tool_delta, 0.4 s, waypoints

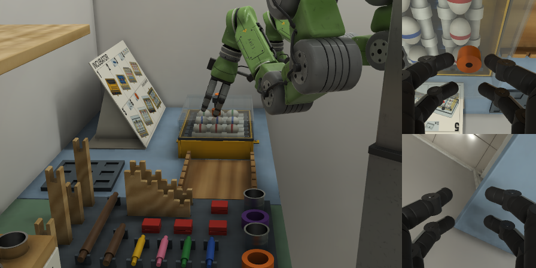R 251 432 1603, 0 100 0, -88 0 -47, 34, tips 18 -25 147, 18 25 147, -18 25 146, -18 -26 147. L 22 384 1266, -34 94 2, -8 0 -100, 32, tips 18 24 147, 18 -24 146, -18 -20 146, -18 19 145. Base. Camera 1363, -1 34 94, 100 2 0

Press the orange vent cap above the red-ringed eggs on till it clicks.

R500499500500500500500t500500500i500500500m500501501r500500500 L498500495500500500501t500501500i500500500m500497501r500504501 B500500500
